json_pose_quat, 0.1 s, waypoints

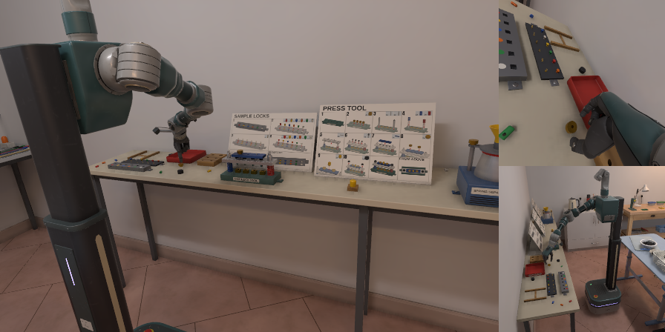R 623 206 43, 1 -1 -100, 78 63 0, 28, tips 15 17 124, 15 76 126, 6 44 74, -10 40 66, -22 39 60. Base. Camera -548 -750 457, 85 42 -31, 42 -91 -8
{"arm": {"position": [0.623, 0.206, 0.043], "rotation": [0.005, 0.431, 0.902, -0.002], "gripper": 0.028, "thumb": [0.015, 0.017, 0.124], "index": [0.015, 0.076, 0.126], "middle": [0.006, 0.044, 0.074], "ring": [-0.010, 0.040, 0.066], "little": [-0.022, 0.039, 0.060]}, "base": [0.000, 0.000, 0.000]}

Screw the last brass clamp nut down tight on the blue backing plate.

{"arm": {"position": [0.622, 0.206, 0.040], "gripper": 0.023, "thumb": [0.015, 0.022, 0.124], "index": [0.015, 0.071, 0.126], "ring": [-0.010, 0.041, 0.066]}, "base": [0.000, 0.000, 0.001]}
